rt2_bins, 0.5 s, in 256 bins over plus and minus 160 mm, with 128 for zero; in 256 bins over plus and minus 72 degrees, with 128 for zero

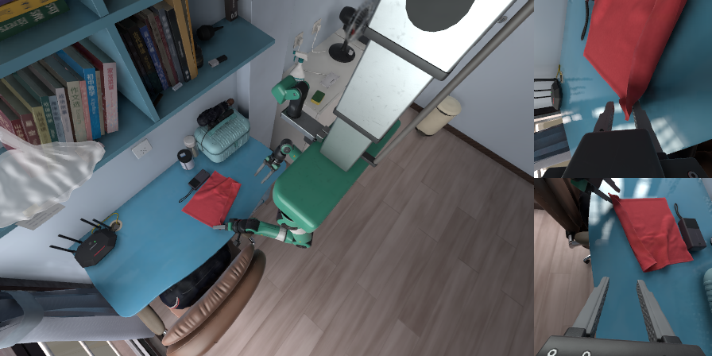R 282 29 870, 14 60 -79, 99 -9 11, 44. L 270 361 779, 63 40 -67, -41 -56 -72, 28. Base. Camera -55 499 2092, 23 -37 -90, -74 -66 8

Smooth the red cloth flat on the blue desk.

0 172 158 112 126 133 142 182 136 141 169 118 115 140 133 128 128 128
